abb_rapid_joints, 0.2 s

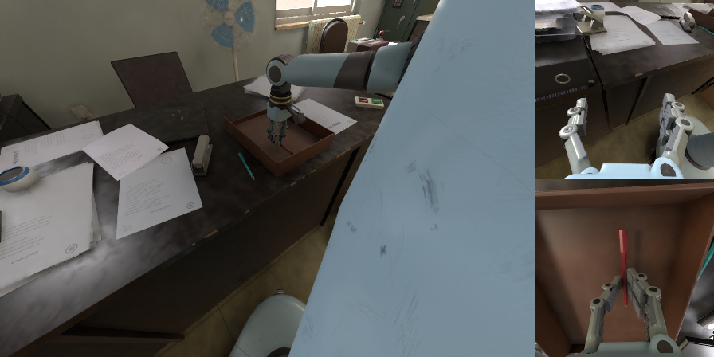R joints -4 51 86 52 -81 20, 345 -549 33, 1 1 -100, 40 92 1, 8. L joints -9 37 86 -79 52 -80, 435 324 62, 54 -68 -49, -76 -65 6, 104. Torso joints 493. Camera 112 -69 420, 33 -58 -74, -87 -50 0
T_ROB_R: MoveAbsJ [-4.4,51.0,85.6,51.8,-81.1,19.9], vmax, fine, tool0;
T_ROB_R: g_MoveTo 7.6;
T_ROB_L: MoveAbsJ [-8.8,37.1,86.0,-79.4,52.1,-80.2], vmax, fine, tool0;
T_ROB_L: g_MoveTo 104.0;
Set_torso [493.4];

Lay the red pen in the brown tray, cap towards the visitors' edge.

T_ROB_R: MoveAbsJ [-3.6,48.7,83.3,49.2,-80.3,18.4], vmax, fine, tool0;
T_ROB_R: g_MoveTo 0.0;
T_ROB_L: MoveAbsJ [-8.8,37.1,85.9,-79.4,52.2,-80.3], vmax, fine, tool0;
